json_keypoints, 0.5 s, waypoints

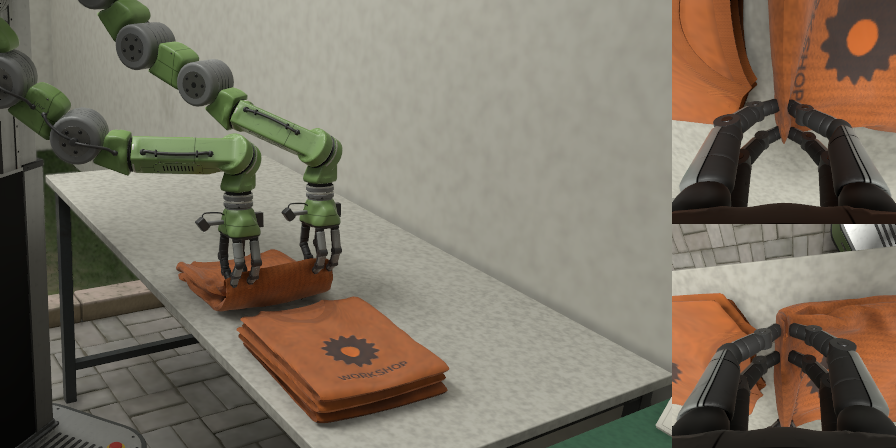R 558 -11 93, 11 -9 -99, -78 61 -14, 5, tips 18 -9 147, 18 12 146, -18 11 146, -18 -11 146. L 675 139 94, 12 -9 -99, -78 61 -15, 3, tips 18 7 146, 18 -11 146, -18 -8 146, -18 11 146. Base. Camera 1247 -1378 775, -32 89 -34, 93 36 8
{"right": {"points": [544.4, -0.7, 211.8, 567.6, -18.7, 94.8, 548.3, -3.8, 91.2], "thumb": [17.9, -8.6, 146.9], "index": [18.4, 12.1, 145.6], "middle": [-18.4, 10.7, 146.3], "ring": [-18.4, -10.6, 146.0]}, "left": {"points": [661.4, 149.4, 212.8, 666.6, 145.8, 92.5, 684.3, 132.0, 95.8], "thumb": [18.3, 7.3, 145.8], "index": [18.4, -11.4, 146.3], "middle": [-18.4, -7.5, 146.4], "ring": [-18.4, 10.9, 145.9]}, "base": [0.0, 0.0, 0.000]}

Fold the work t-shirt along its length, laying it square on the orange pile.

{"right": {"points": [542.9, 1.3, 213.0, 564.5, -15.5, 95.7, 548.8, -3.4, 92.8], "thumb": [18.1, 18.8, 130.4], "index": [18.4, -22.5, 124.7], "middle": [-18.4, -24.9, 123.8], "ring": [-18.4, 24.5, 123.2]}, "left": {"points": [659.0, 151.1, 213.9, 665.3, 146.4, 93.8, 680.9, 134.3, 96.8], "thumb": [18.3, -16.5, 131.8], "index": [18.4, 24.0, 124.1], "middle": [-18.4, 28.1, 122.6], "ring": [-18.4, -23.6, 124.2]}, "base": [13.3, -9.8, 0.000]}
